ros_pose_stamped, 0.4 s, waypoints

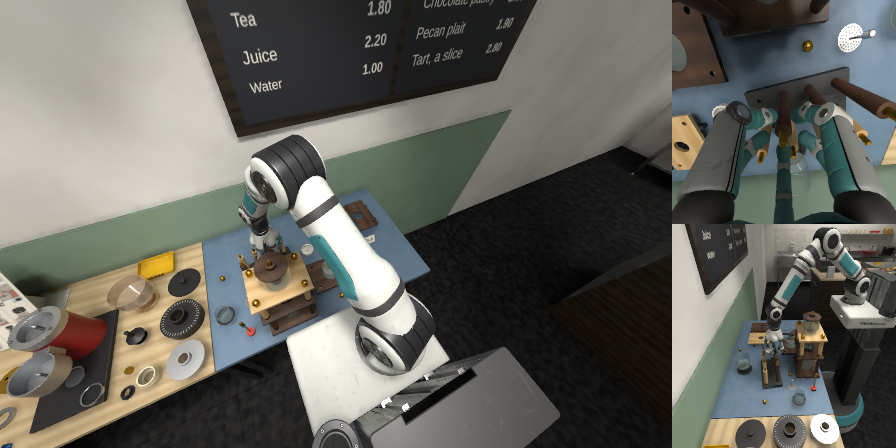R 563 198 170, 0 0 -100, 88 48 0, 37, tips 0 -26 147, 26 -8 147, 16 22 147, -16 21 146, -25 -8 146. Base. Head -25 52. Camera 11 157 972, 56 -26 -79, -42 -91 0
pose: {position: {x: 0.5626, y: 0.1981, z: 0.1695}, orientation: {x: -0.512, y: -0.859, z: 0.000, w: 0.001}}
gripper: {position: 0.0369}
thumb: {thumb_x: 0.0000, thumb_y: -0.0264, thumb_z: 0.1465}
index: {index_x: 0.0255, index_y: -0.0082, index_z: 0.1466}
middle: {middle_x: 0.0156, middle_y: 0.0217, middle_z: 0.1466}
ring: {ring_x: -0.0155, ring_y: 0.0212, ring_z: 0.1461}
little: {little_x: -0.0254, little_y: -0.0083, little_z: 0.1463}
base: {forward: 0.0000, left: 0.0000, turn_left: 0.000}
head: {pan: -0.436, tilt: 0.907}

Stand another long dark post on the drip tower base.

pose: {position: {x: 0.5620, y: 0.1977, z: 0.1583}, orientation: {x: -0.512, y: -0.859, z: -0.001, w: 0.000}}
thumb: {thumb_x: 0.0000, thumb_y: -0.0267, thumb_z: 0.1461}
index: {index_x: 0.0254, index_y: -0.0081, index_z: 0.1467}
middle: {middle_x: 0.0163, middle_y: 0.0221, middle_z: 0.1458}
ring: {ring_x: -0.0157, ring_y: 0.0212, ring_z: 0.1461}
little: {little_x: -0.0256, little_y: -0.0083, little_z: 0.1462}
base: {forward: 0.0000, left: 0.0002, turn_left: 0.000}
